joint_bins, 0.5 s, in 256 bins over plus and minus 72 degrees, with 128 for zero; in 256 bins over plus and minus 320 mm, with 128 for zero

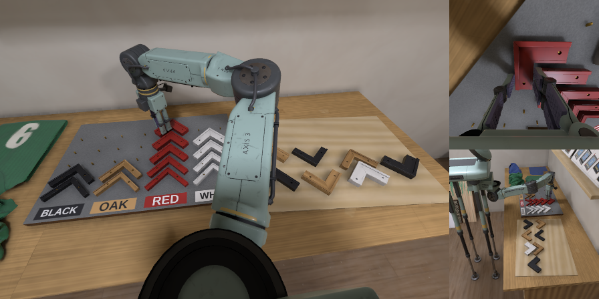R joints 26 107 -97 85 -72 85 102, 778 160 57, 0 0 -100, -72 -70 0, 36. Torso joints 621. Base. Head -8 50. Camera 232 -11 526, 64 -9 -77, -14 -99 0

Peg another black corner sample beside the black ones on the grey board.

143 130 135 138 129 132 100 63 128 128 128 128 128 128
